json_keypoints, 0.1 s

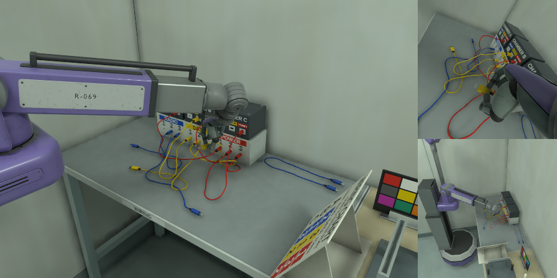R 576 -131 900, -16 1 -99, 43 90 -6, 0, tips 17 35 104, 20 60 104, 7 32 70, -8 29 64, -17 31 56. Base. Camera -87 -808 1423, 62 63 -46, 71 -71 -2
{"arm": {"points": [595.4, -132.4, 1018.1, 571.6, -139.7, 900.3, 580.2, -121.6, 899.2], "thumb": [17.0, 34.7, 104.3], "index": [19.8, 60.2, 104.1], "middle": [7.0, 32.2, 70.2], "ring": [-7.7, 28.8, 64.1], "little": [-17.0, 31.2, 56.4]}, "base": [0.0, 0.0, 0.000]}

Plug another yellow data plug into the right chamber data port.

{"arm": {"points": [600.9, -129.7, 1023.6, 576.9, -131.0, 905.6, 590.0, -115.6, 904.5], "thumb": [18.3, 44.4, 99.3], "index": [20.8, 51.4, 99.2], "middle": [6.9, 32.2, 70.5], "ring": [-8.6, 29.3, 63.9], "little": [-16.9, 31.6, 57.4]}, "base": [0.2, -0.1, 0.000]}
